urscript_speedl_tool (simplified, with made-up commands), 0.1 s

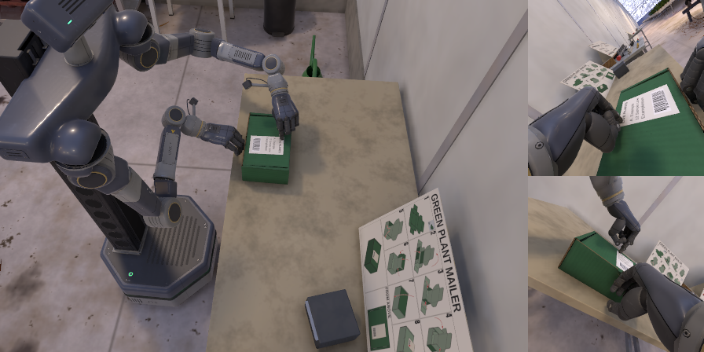R -85 1073 837, 42 91 -4, 90 -42 -10, 16, tips 15 31 124, 21 62 125, 4 62 125, -13 63 121, -28 65 109. L 76 1021 843, 10 91 -41, -22 42 88, 0, tips 21 -44 80, 17 -47 124, 6 -43 75, -10 -40 66, -22 -39 59. Base. Camera 1119, 1 83 55, 100 -1 0

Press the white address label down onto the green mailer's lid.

right: speedl(in_tool([0.000, 0.000, 0.000, 0.00, 0.00, 0.00]), a=5)
right: rq_move(211)
right: set_thumb([0.000, 0.000, 0.000])
right: set_index([0.000, 0.000, 0.000])
right: set_middle([0.000, 0.000, 0.000])
right: set_ring([0.000, 0.000, 0.000])
right: set_little([0.000, 0.000, 0.000])
left: speedl(in_tool([0.106, 0.039, -0.007, 0.00, 0.00, 0.00]), a=5)
left: rq_move(255)
left: set_thumb([0.000, 0.000, 0.000])
left: set_index([0.000, 0.000, 0.000])
left: set_middle([0.000, 0.000, 0.000])
left: set_ring([0.000, 0.000, 0.000])
left: set_little([0.000, 0.000, 0.000])
set_base([0.000, 0.000, 0.00])
